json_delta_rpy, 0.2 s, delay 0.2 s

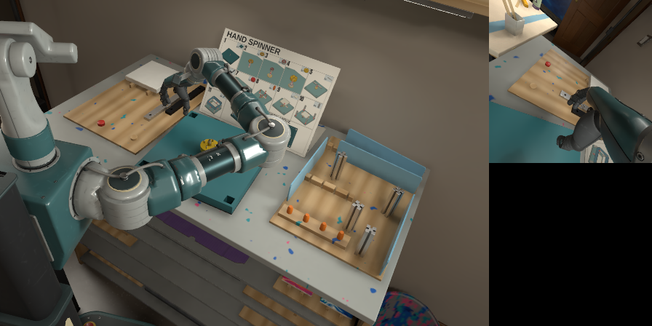R 572 -89 966, 0 1 -100, 41 91 1, 65, tips 15 7 124, 24 87 126, 6 87 126, -10 41 66, -21 40 59. Base. Camera -406 -443 1708, 72 9 -68, 20 -98 9

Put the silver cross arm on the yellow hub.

{"arm": {"position": {"x": 22.2, "y": 33.0, "z": -17.9}, "rotation": {"roll": 0.2, "pitch": 0.4, "yaw": 1.4}}}
